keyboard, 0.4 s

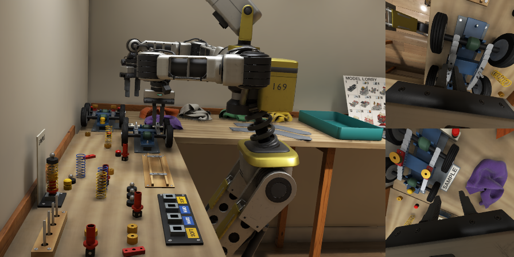R -252 234 1758, 0 100 0, 63 0 77, 44. L -112 296 1475, 0 100 0, -99 0 -16, 13. Base. Camera 384, 1 21 98, 100 -7 0

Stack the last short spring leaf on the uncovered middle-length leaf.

L> f11 x13
